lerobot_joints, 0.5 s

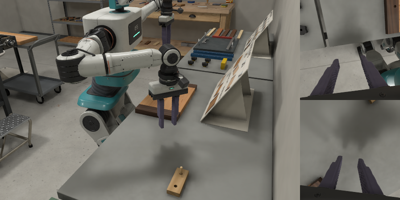R joints 106 81 -102 111 -86 92 -96, 386 -411 84, 0 1 -100, -81 -59 0, 40. L joints 124 76 -92 143 -60 102 61, 245 269 178, 0 0 -100, -16 -99 0, 54. Torso joints 330. Base. Camera 526 -1180 602, -23 85 -48, 97 25 -2
{"right_j1.pos": 106.0, "right_j2.pos": 80.9, "right_j3.pos": -102.3, "right_j4.pos": 110.9, "right_j5.pos": -86.1, "right_j6.pos": 92.3, "right_j7.pos": -96.2, "right_grip.pos": 31, "left_j1.pos": 124.1, "left_j2.pos": 76.3, "left_j3.pos": -91.9, "left_j4.pos": 142.9, "left_j5.pos": -59.9, "left_j6.pos": 101.7, "left_j7.pos": 60.5, "left_grip.pos": 43, "t1.pos": 329.6, "forward.pos": 0.0, "left.pos": 0.0, "turn_left.pos": 0.0}

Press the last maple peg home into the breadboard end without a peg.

{"right_j1.pos": 107.2, "right_j2.pos": 77.1, "right_j3.pos": -106.1, "right_j4.pos": 84.3, "right_j5.pos": -86.5, "right_j6.pos": 90.9, "right_j7.pos": -119.3, "right_grip.pos": 31, "left_j1.pos": 124.0, "left_j2.pos": 76.3, "left_j3.pos": -92.0, "left_j4.pos": 143.0, "left_j5.pos": -60.0, "left_j6.pos": 101.6, "left_j7.pos": 60.5, "left_grip.pos": 43, "t1.pos": 330.2, "forward.pos": 0.0, "left.pos": 0.0, "turn_left.pos": 0.0}
